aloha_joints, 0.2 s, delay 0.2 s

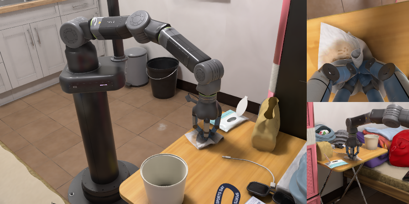R joints -69 79 -54 47 -124 -74 131, 456 496 18, 0 0 -100, 17 98 0, 0, tips 0 -7 147, 10 2 148, 2 8 149, -7 -1 149. Camera 1303 297 648, -87 1 -49, 5 100 -6
[-1.197, 1.381, -0.949, 0.814, -2.160, -1.284, 2.278, 0.00, 0.000, -0.007, 0.147, 0.010, 0.002, 0.148, 0.002, 0.008, 0.149, -0.007, -0.001, 0.149]

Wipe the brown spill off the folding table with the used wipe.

[-1.124, 1.390, -0.950, 0.798, -2.156, -1.285, 2.217, 0.00, 0.000, 0.020, 0.127, -0.029, 0.000, 0.117, 0.000, -0.031, 0.115, 0.032, 0.000, 0.115]
